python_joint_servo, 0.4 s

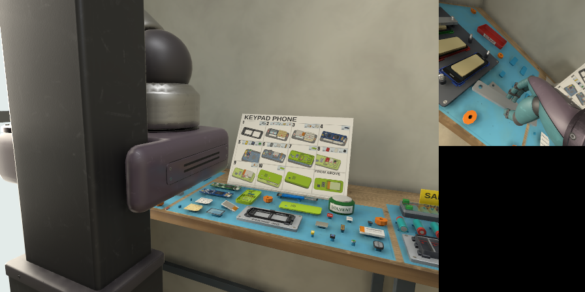R joints -82 51 -32 117 42 -8 14, 378 321 888, 0 0 -100, 99 16 0, 19, tips 15 29 125, 24 62 126, 6 63 125, -10 42 57, -22 42 51. Torso joints 766. Base. Camera -334 -307 1130, 89 43 -17, 44 -90 2
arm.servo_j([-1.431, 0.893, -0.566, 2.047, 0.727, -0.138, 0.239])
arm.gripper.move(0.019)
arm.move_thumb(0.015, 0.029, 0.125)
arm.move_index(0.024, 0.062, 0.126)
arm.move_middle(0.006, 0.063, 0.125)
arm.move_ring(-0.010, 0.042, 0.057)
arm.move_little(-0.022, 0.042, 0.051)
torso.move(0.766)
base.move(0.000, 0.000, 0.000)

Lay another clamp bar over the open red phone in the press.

arm.servo_j([-1.173, 0.839, -0.302, 1.918, 0.397, -0.193, 0.090])
arm.gripper.move(0.004)
arm.move_thumb(0.017, 0.050, 0.118)
arm.move_index(0.022, 0.051, 0.122)
arm.move_middle(0.006, 0.053, 0.121)
arm.move_ring(-0.010, 0.043, 0.056)
arm.move_little(-0.021, 0.042, 0.051)
